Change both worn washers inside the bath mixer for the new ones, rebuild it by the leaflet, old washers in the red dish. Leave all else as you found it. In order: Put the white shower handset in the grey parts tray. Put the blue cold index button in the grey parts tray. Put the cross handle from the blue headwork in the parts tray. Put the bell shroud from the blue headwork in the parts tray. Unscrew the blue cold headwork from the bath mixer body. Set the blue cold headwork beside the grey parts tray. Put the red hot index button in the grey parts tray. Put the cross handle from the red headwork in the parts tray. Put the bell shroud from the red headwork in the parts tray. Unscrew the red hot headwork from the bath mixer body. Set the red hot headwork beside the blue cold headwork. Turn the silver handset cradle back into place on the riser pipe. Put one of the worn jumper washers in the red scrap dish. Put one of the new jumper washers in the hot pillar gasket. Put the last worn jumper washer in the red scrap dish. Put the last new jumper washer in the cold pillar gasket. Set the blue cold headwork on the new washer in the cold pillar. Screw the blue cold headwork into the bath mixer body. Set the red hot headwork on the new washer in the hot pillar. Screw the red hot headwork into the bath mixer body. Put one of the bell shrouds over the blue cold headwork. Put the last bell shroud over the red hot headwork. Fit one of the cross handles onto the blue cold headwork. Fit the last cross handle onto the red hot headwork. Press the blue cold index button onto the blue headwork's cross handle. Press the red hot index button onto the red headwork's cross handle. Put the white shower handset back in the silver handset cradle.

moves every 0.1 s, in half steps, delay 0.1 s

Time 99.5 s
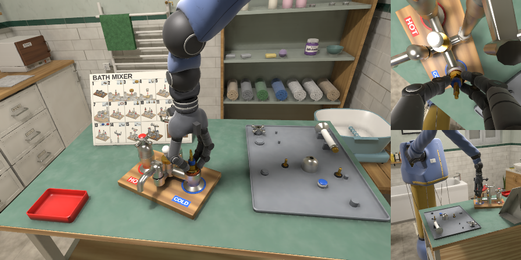C532 R487608376501600500577500564019t500479676i515520678m485520678e569446372

R497498501502400501500
R497498501500404500500
R497498501500422500500e497502501
R496498499502446501500e520524521
R497498501502472501500
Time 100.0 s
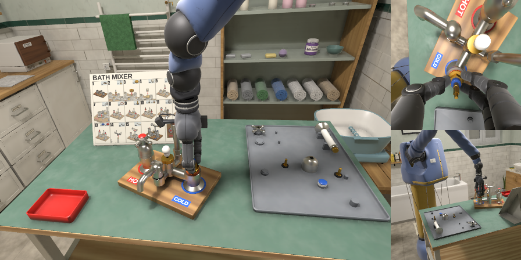C532 R487608376500600500504500600019t500478677i515520678m485519678e564440367

Re506514509
hold
hold
R499498497500500500500
hold
hold
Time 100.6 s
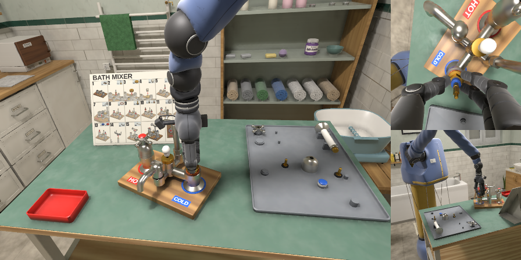C532 R487608376500600500496500600019t500478676i515520678m485519678e566443369

hold
R499498497500500500500
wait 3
Rt500513496
R497498498t500506498i500494498m500495498e504510508
R496498499500498500500t500499500i500501500m500501500e508520513
R496498499500500500500t500498500i500502500m500502500e512524518
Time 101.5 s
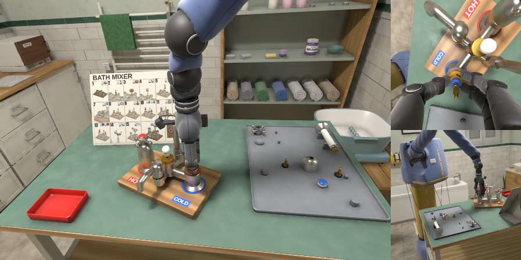C532 R487608376500600500496500600019t500478677i515520678m485519678e567443370

R497498498503506499500t500497500i500504500m500503500e517528521
R497500498503524499500t500497500i500505500m500505500e530548533
R499500497500542500500t500494500i500507500m500507500e546572546
R501498498499564502500t500494500i500505500e547574545
R501498498500582500500t500497500
